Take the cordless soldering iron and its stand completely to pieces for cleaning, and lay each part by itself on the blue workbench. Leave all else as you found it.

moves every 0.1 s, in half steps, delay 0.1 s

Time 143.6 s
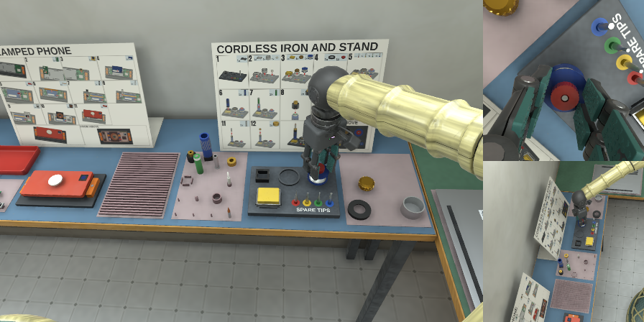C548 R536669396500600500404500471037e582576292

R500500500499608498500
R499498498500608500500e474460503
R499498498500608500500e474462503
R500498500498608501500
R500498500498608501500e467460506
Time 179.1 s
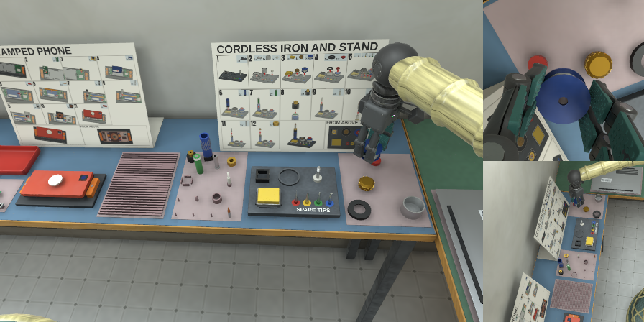C548 R574666405499600500431499428048e591591288

R598542527502484499500e504540515
R579540522502484496500e503536513
R555538515502488496500
R527522509
R507506502
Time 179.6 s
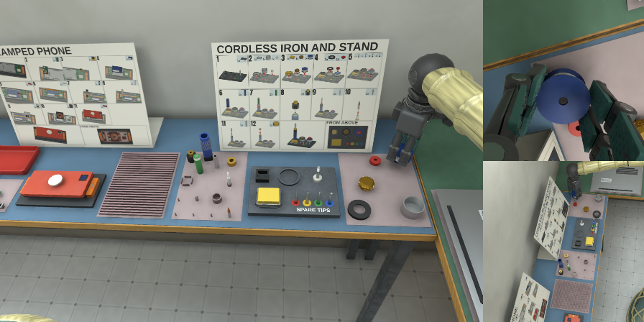C548 R592676410500600500439500421048e592600291

R497498500
hold
R498500501
R498508501
R498516501
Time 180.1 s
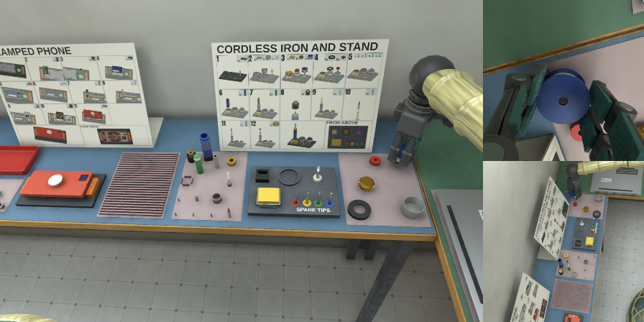C548 R592677410500600500439500421048e592600292

R499520498
R499516498
R500508500
R498500501
hold
